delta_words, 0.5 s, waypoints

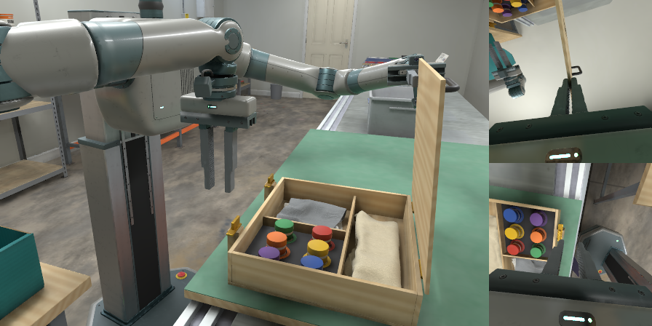R -46 278 644, 0 100 0, -94 0 35, 30. L 379 105 806, -34 0 -94, 93 -10 -34, 6. Base. Camera 447, 0 35 94, 100 -1 0

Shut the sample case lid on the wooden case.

R right 0 L left 80 down 24 away 31 tipnear 6 tipright 17 open 1 B500500500
